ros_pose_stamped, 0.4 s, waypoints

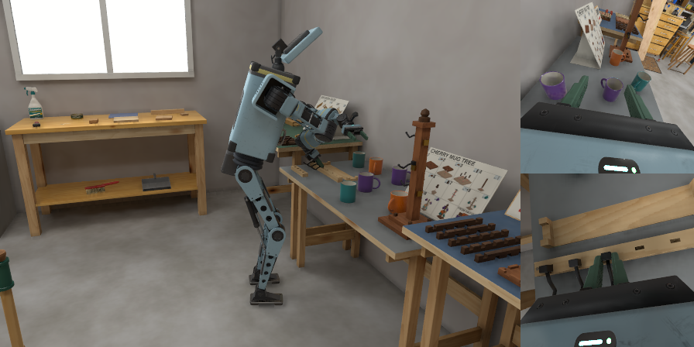R 351 160 48, 59 16 -79, 26 -96 0, 17. L 533 -4 246, 24 -92 -31, -97 -25 1, 66. Base. Camera -139 -2130 706, 5 95 -29, 100 -5 0
right_pose: {position: {x: 0.3511, y: 0.1601, z: 0.0479}, orientation: {x: -0.938, y: -0.126, z: -0.321, w: 0.043}}
right_gripper: {position: 0.0172}
left_pose: {position: {x: 0.5330, y: -0.0037, z: 0.2460}, orientation: {x: 0.642, y: -0.492, z: 0.464, w: 0.362}}
left_gripper: {position: 0.0659}
base: {forward: 0.0000, left: 0.0000, turn_left: 0.000}

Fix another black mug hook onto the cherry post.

right_pose: {position: {x: 0.3508, y: 0.1600, z: 0.0960}, orientation: {x: -0.938, y: -0.126, z: -0.321, w: 0.043}}
right_gripper: {position: 0.0002}
base: {forward: 0.0000, left: -0.0002, turn_left: 0.000}
